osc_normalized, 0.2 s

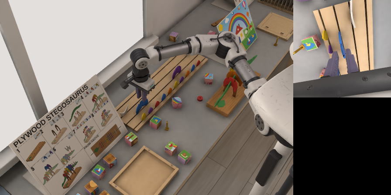R 714 240 100, -1 -1 -100, 96 27 -1, 18. Base. Camera -103 800 1232, 53 -38 -75, -59 -81 -1

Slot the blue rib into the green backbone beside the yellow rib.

[0.000, -0.003, -0.022, 0.000, 0.000, 0.000, 0.67, 0.000, 0.000, 0.000]
